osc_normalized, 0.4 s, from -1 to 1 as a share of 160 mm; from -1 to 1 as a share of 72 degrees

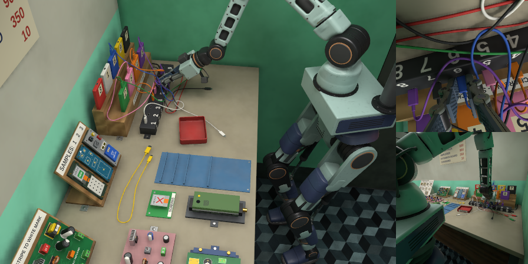R 594 -329 61, 76 -23 -61, 29 96 1, 15. Base. Camera 676 949 1044, -13 -69 -71, -98 18 0

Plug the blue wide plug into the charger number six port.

[0.011, -0.002, 0.088, 0.000, 0.000, 0.000, 1.00, 0.000, 0.000, 0.000]
